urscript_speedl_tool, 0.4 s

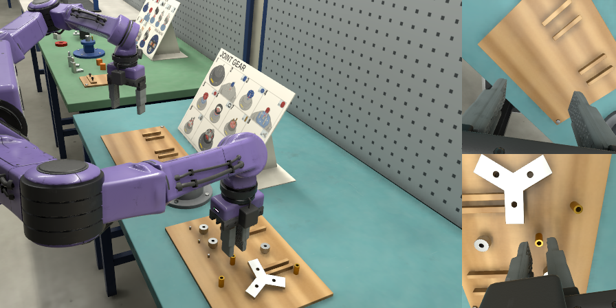R 38 582 675, 0 100 0, -81 0 -59, 21. L -268 499 1159, 0 100 0, 92 0 -39, 76. Base. Camera 1490, 3 48 88, 100 -6 0

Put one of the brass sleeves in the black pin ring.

speedl(in_tool([-0.003, 0.000, 0.045, 0.00, 0.00, 0.00]), a=5) # right
rq_move(198) # right
speedl(in_tool([0.000, 0.000, 0.000, 0.00, 0.00, 0.00]), a=5) # left
rq_move(48) # left
set_base([0.000, 0.000, 0.000])
